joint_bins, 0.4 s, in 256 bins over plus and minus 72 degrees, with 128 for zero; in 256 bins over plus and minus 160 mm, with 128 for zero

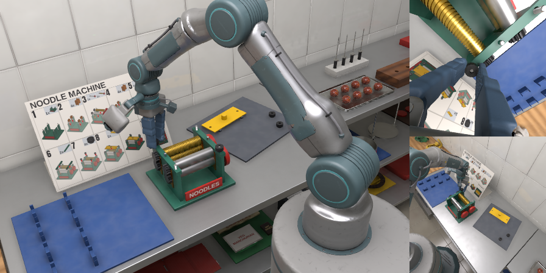R joints -8 38 91 6 53 -14, 617 105 144, -4 8 -100, -32 94 9, 23. Torso joints 233. Base. Camera -326 705 928, 62 -54 -57, -68 -73 -5

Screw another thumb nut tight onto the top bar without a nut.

128 127 131 127 120 211 1 128 128 128 128
